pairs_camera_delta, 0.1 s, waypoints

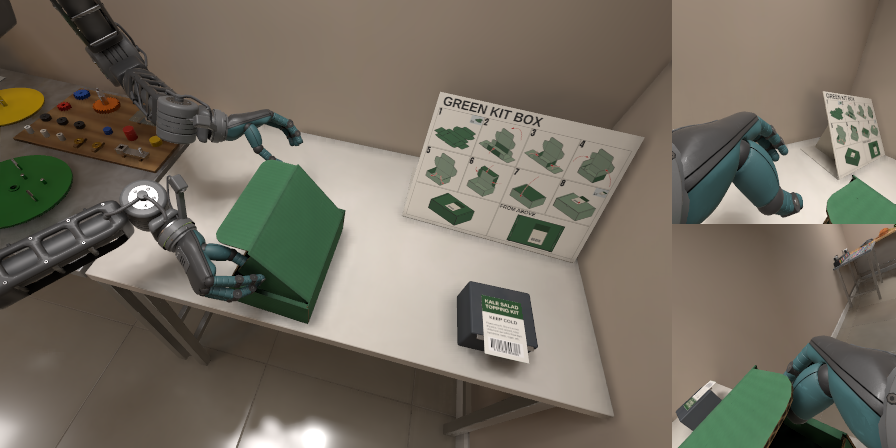R -139 93 581, 87 25 42, 7 79 -61, 0, tips 17 37 123, 21 51 125, 4 50 124, -12 50 120. L -107 -161 733, 68 61 40, -52 79 -32, 54, tips 15 -13 124, 21 -81 125, 4 -81 125, -12 -81 122. Base. Camera 1455, 7 -61 -79

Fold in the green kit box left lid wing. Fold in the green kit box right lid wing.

R: position x=+0 y=+1 z=+3 rotation rx=-0.1 ry=-1.0 rz=+0.2 thumb thumb_x=-4 thumb_y=+22 thumb_z=-10 index index_x=-3 index_y=-20 index_z=-10 middle middle_x=+0 middle_y=-1 middle_z=+0 ring ring_x=+0 ring_y=+0 ring_z=+0 | L: position x=-5 y=-15 z=-31 rotation rx=+24.8 ry=-2.9 rz=+11.4 grip=+1 thumb thumb_x=+0 thumb_y=+0 thumb_z=+0 index index_x=+0 index_y=+0 index_z=+0 middle middle_x=+0 middle_y=-1 middle_z=+0 ring ring_x=+0 ring_y=+1 ring_z=+0
